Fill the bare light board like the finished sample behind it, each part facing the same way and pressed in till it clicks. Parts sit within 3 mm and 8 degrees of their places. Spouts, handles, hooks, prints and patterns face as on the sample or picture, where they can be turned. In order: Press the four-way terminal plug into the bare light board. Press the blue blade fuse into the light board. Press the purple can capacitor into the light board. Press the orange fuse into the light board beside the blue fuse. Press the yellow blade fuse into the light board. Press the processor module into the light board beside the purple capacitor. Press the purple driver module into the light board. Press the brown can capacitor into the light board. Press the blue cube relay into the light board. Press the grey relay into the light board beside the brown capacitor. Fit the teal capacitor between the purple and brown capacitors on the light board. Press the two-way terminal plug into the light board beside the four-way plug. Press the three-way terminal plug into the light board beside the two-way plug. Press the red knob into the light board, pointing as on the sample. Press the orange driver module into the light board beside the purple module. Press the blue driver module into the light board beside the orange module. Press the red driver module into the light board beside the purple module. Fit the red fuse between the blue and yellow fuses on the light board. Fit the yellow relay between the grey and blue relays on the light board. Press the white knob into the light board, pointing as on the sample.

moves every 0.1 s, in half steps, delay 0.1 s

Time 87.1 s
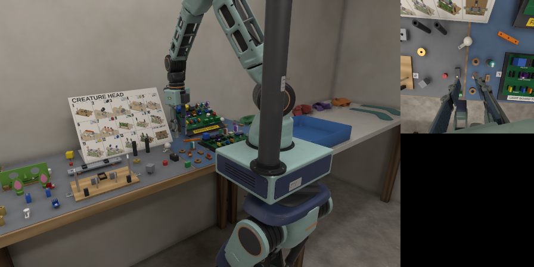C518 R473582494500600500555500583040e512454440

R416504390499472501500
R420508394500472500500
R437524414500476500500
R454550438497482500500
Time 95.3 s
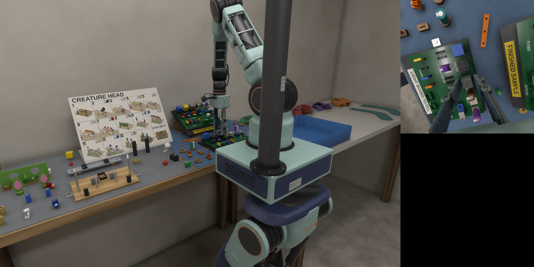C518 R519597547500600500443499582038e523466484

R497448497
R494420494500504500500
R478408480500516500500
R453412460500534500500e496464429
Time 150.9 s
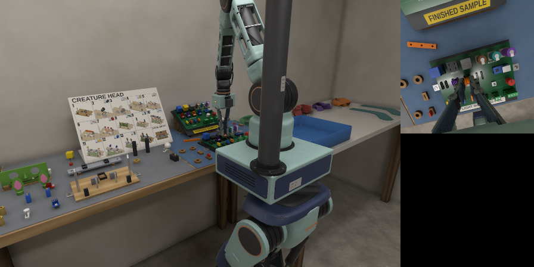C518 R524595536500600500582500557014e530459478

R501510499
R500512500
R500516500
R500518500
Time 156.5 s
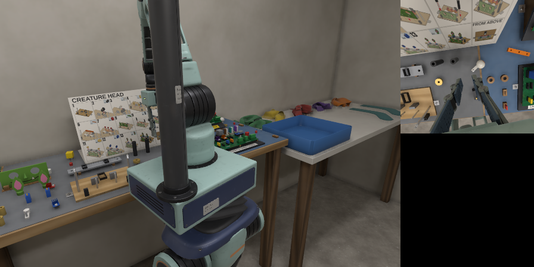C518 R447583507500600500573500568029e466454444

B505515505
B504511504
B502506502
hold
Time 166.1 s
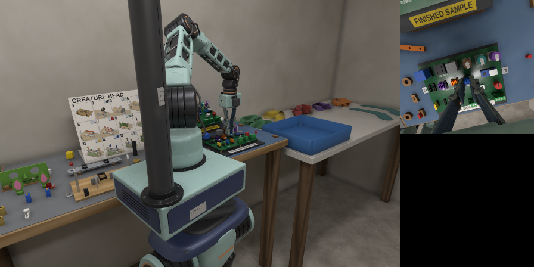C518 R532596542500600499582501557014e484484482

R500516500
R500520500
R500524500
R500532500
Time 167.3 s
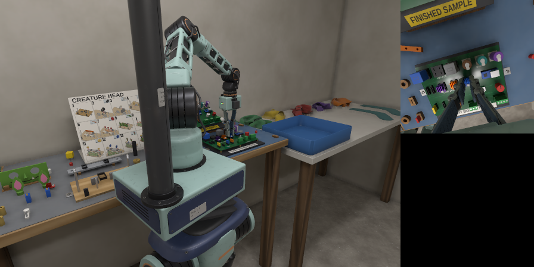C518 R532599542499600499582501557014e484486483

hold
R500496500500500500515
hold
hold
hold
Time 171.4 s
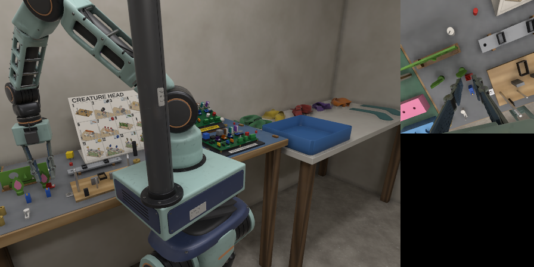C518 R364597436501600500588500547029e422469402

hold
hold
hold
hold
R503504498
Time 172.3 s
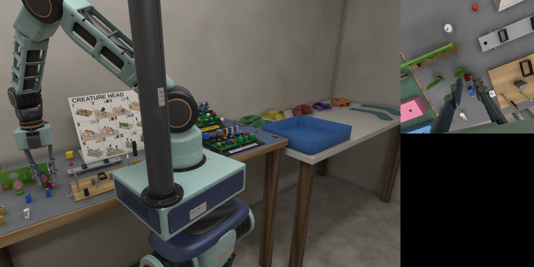C518 R365601435500600500588500547029e421470403

R501514502
R500506500500502500500
hold
R499502498500500500500
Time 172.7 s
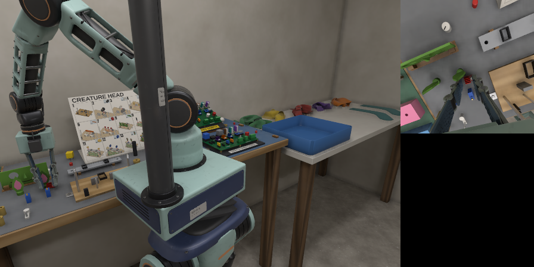C518 R365603435500600500589500546029e419472403

hold
R500502500500500500471
hold
hold
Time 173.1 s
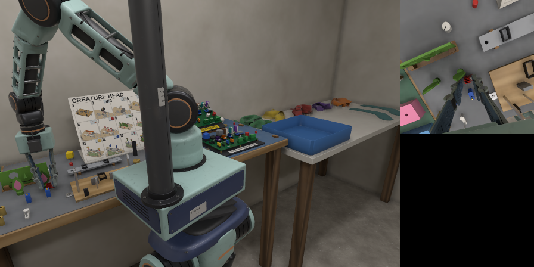C518 R365603435500600500589500546025e419472403

hold
hold
hold
R502500499
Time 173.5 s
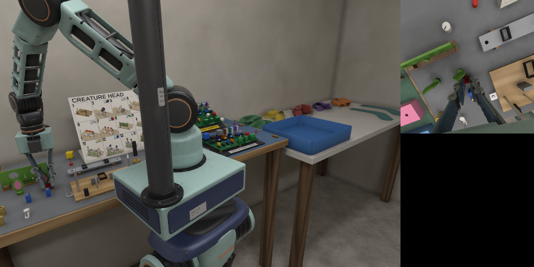C518 R365603435500600500589500546015e419472403

R506486501
R513466505500502500500
R541436518500510500500
R570412532500520500500
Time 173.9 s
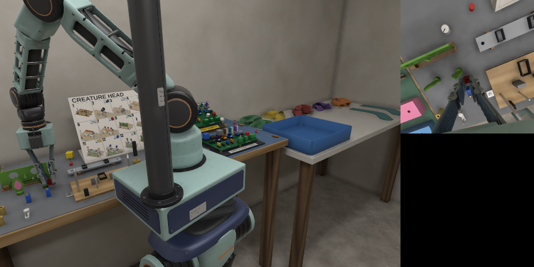C518 R368598436500600500589500545014e422469403

R600402543499526498500
R616408549499530498500
R625430555499534498500
R628458555501534497500e589460516
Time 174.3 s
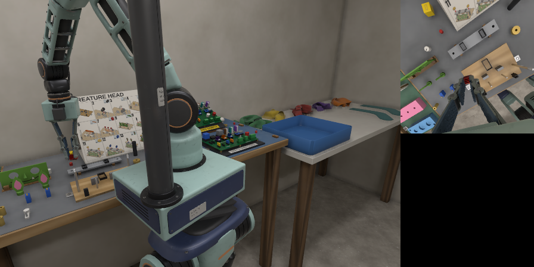C518 R389578446498600500597502526014e442454405

R623482556499532496500e572472516
R625496557499534496500e565480521
R627502561501534497500e561484521
R624502560501532497500
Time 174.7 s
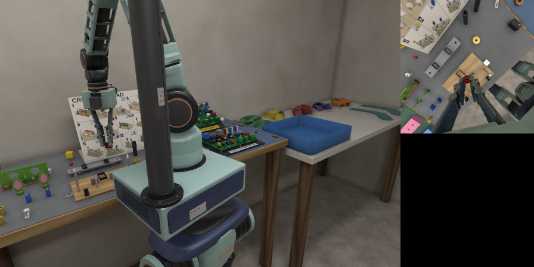C518 R416574458499600499600501501014e461447409

R622500561501532497500
R622500561501534497500
R625500565501534497500
R623502566502534496500
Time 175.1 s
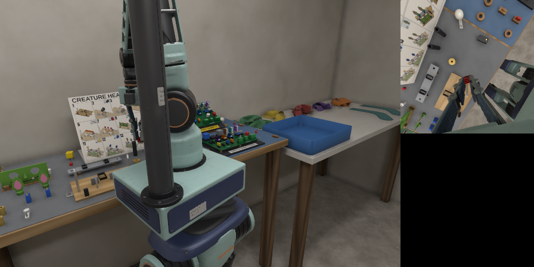C518 R443574471499600499597501477014e472445414

R620502568502532496500
R619500571501532497500
R620500572501534497500
R617500575503532498500
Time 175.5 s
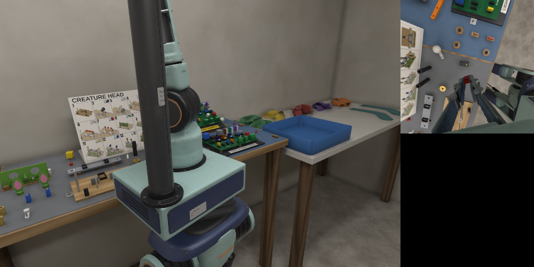C518 R468574486499600499589500454014e470446419

R614504577503532498500
R613512583501534497500e459544606
R605528588501532497500e472556621
R596542594502532499500e490568631
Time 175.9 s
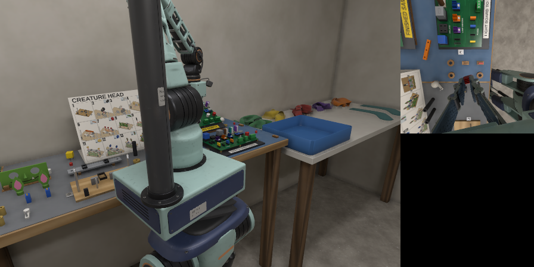C518 R493576503499600499574500433014e461453437

R577552598502530499500e504572621
R552554593503526498500e510570600
R525554565503516498500e505556567
R506550537503508498500
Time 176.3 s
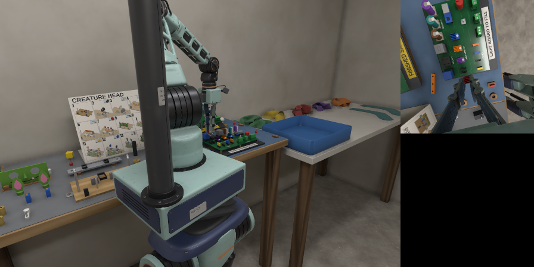C518 R508587523500600499559499419014e461468464

R497536517503504498500
R496522505
hold
R499502498
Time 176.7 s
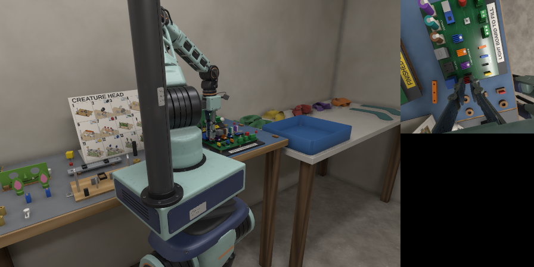C518 R508594526501600500557499418014e461475470

hold
hold
hold
R500502500499500503500
R500504500
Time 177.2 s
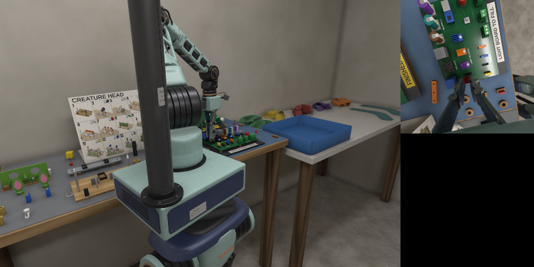C518 R508595526500600500557500418014e461475470

R500508500
R499512498
R500516500
R500520500
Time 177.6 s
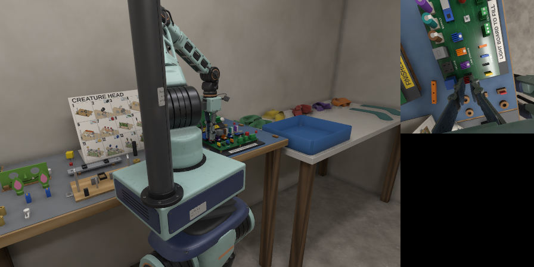C518 R507596525499600500557500418014e461475471

R500526500
R500534500
R500538500
R497532499
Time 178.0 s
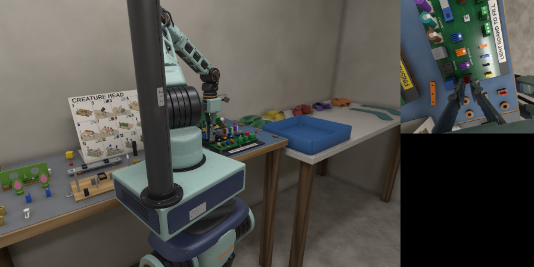C518 R508597525499600500557500418015e462476472

R498530501
hold
hold
R497514499
R497500499
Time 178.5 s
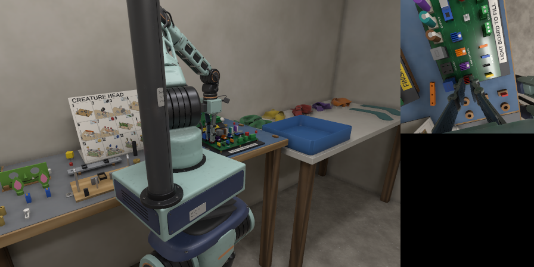C518 R508598525499600500557500418014e462476472

R497496499
hold
hold
R498496501500500500519
hold
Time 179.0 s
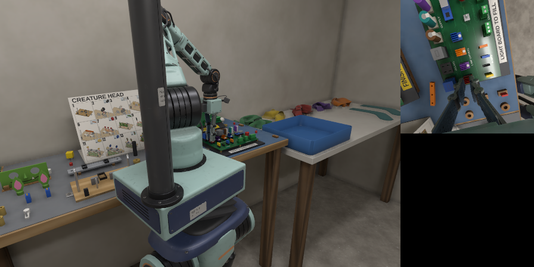C518 R508598525499600500557500418014e462476472

hold
hold
hold
hold
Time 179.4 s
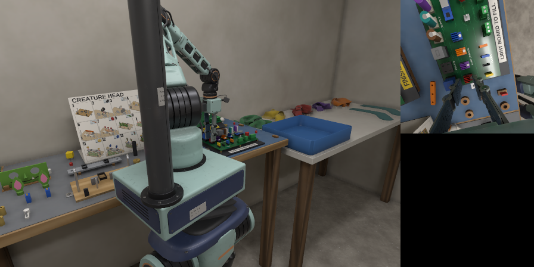C518 R507597525499600500557500418033e462476471

R500494500
R499480498
R497472485
R497478463
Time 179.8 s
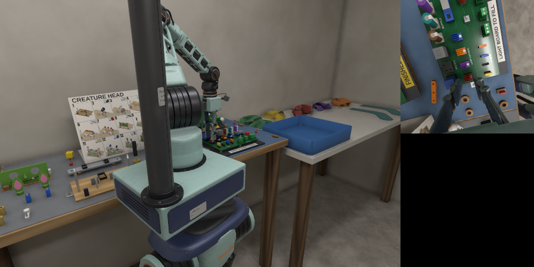C518 R507594525499600500557500418034e462474470

R494488431
R490496400
R489498389e496452437
R488500394
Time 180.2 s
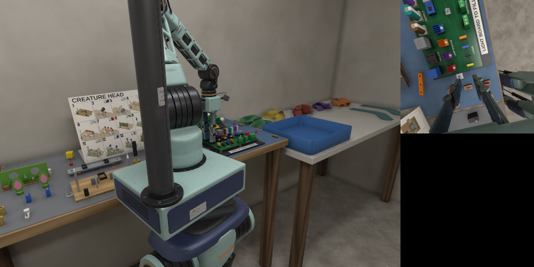C518 R506592508499600501557501418034e461466461

R490506419
R496516452
R499522481
R501526494
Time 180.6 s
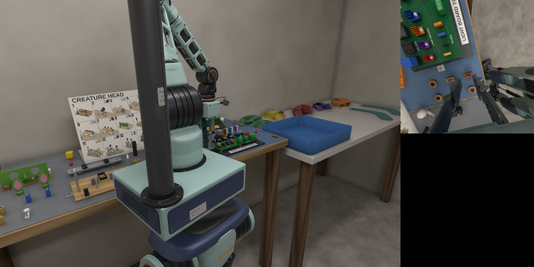C518 R504594493499600501557501418034e462459451

R502520499
R500510500
hold
hold
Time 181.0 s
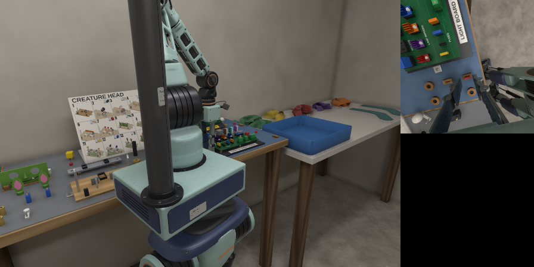C518 R504597493500600500557500418034e463460454

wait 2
R501504502
R502512503
R501522502
R501528502
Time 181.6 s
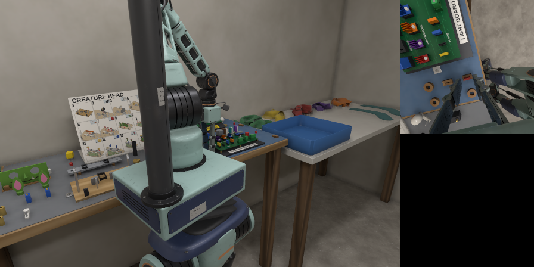C518 R505599493500600500557500418034e463461455

R500524500
R500514500
R500506500
R500502500
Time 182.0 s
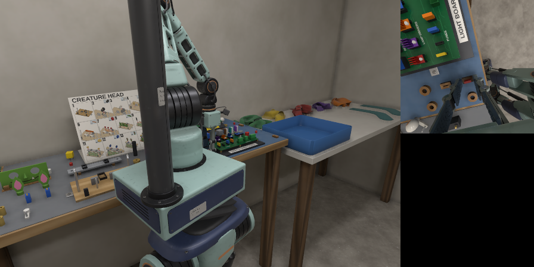C518 R505603493500600500557500418034e464464459

hold
hold
R500500500500500500467
hold
hold
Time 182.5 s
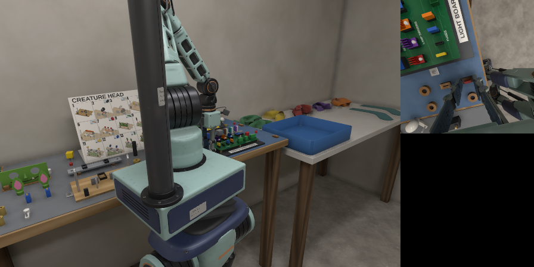C518 R505604493500600500557500418026e464464459

hold
hold
hold
hold
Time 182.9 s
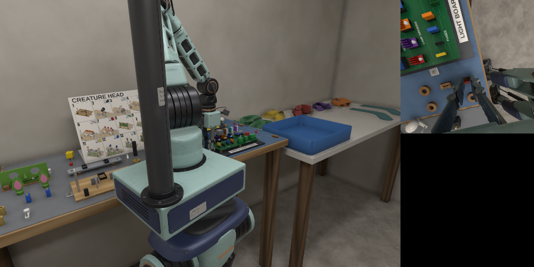C518 R505604493500600500557500418018e464464459

hold
R500492500
R500478500
R505458507
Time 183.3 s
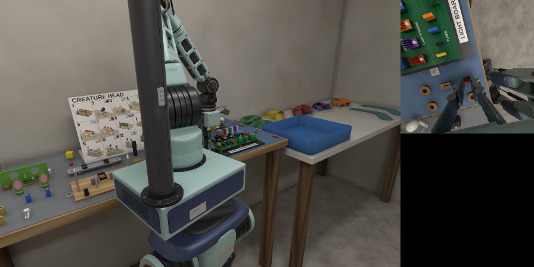C518 R505602493500600500557500418018e464463459

R514438517
R529442538
R551466567499500498500
R563486585e513542564
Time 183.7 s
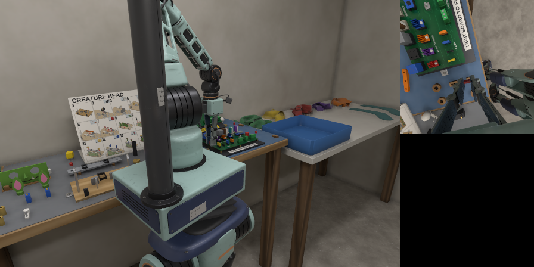C518 R509591499500600500557500418018e464460454

R562498583e519546567
R549508564
R529520538
R512524518
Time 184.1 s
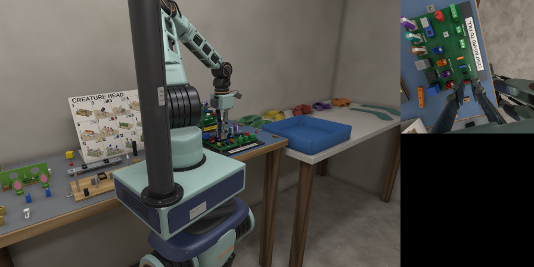C518 R521591515500600499557499418018e467469467

R502522506
R500514500
hold
R500502500
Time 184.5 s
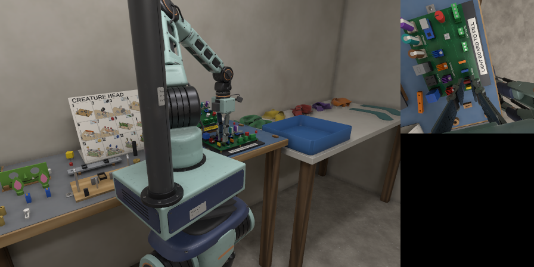C518 R522595516500600500557500418018e469472470

hold
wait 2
R500504500
R501508502
R501510502
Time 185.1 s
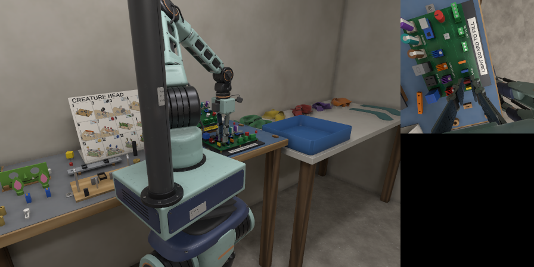C518 R522596516500600500557500418018e469472471

R500512500
R500516500
R502520499
R502524499
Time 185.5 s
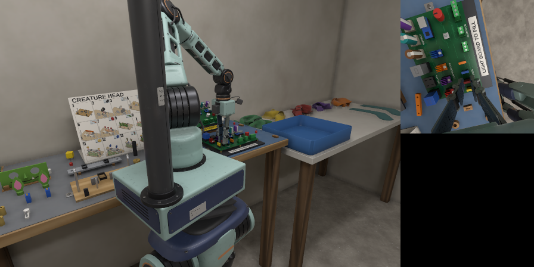C518 R522598517500600500557500418018e470473472

R500530500498500501500
R500534500
R500536500
hold
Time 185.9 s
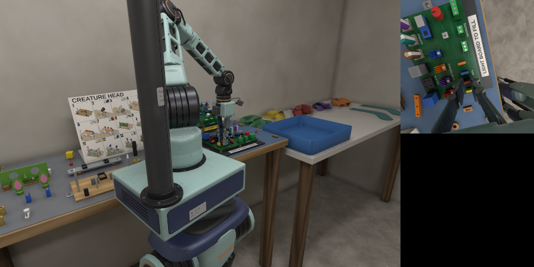C518 R522599516499600500557501418018e471474473

hold
R502504503
hold
hold
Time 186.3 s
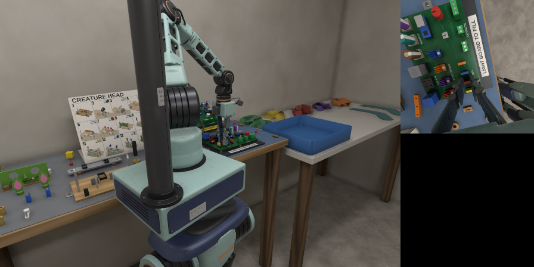C518 R522599516499600499557500418018e470474473

hold
hold
R501502502
R500500500
hold
